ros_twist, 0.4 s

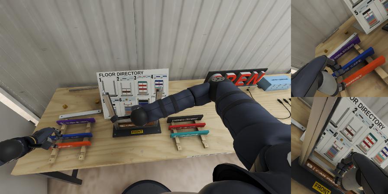R 478 -74 101, 1 1 -100, 99 -16 1, 6, tips 15 36 124, 23 57 125, 6 56 125, -9 35 64, -21 40 52. L 477 337 87, 0 0 -100, -98 20 0, 22, tips 15 -28 125, 24 -65 125, 6 -66 125, -10 -40 66, -21 -39 59. Base. Head -17 49. Camera 125 -23 698, 63 -19 -76, -29 -96 0

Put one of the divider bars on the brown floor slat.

right_twist: {linear: {x: -0.001, y: -0.002, z: -0.039}, angular: {x: 0.00, y: 0.00, z: 0.00}}
right_gripper: {position: 0.000}
right_thumb: {thumb_x: 0.000, thumb_y: 0.000, thumb_z: 0.000}
right_index: {index_x: 0.000, index_y: 0.000, index_z: 0.000}
right_middle: {middle_x: 0.000, middle_y: 0.000, middle_z: 0.000}
right_ring: {ring_x: 0.000, ring_y: 0.000, ring_z: 0.000}
right_little: {little_x: 0.000, little_y: 0.000, little_z: 0.000}
left_twist: {linear: {x: 0.000, y: 0.000, z: 0.000}, angular: {x: 0.00, y: 0.00, z: 0.00}}
left_gripper: {position: 0.022}
left_thumb: {thumb_x: 0.000, thumb_y: 0.000, thumb_z: 0.000}
left_index: {index_x: 0.000, index_y: 0.000, index_z: 0.000}
left_middle: {middle_x: 0.000, middle_y: 0.000, middle_z: 0.000}
left_ring: {ring_x: 0.000, ring_y: 0.000, ring_z: 0.000}
left_little: {little_x: 0.000, little_y: 0.000, little_z: 0.000}
cmd_vel: {linear: {x: 0.000, y: 0.000}, angular: {z: 0.000}}
head: {pan: 0.00, tilt: 0.00}
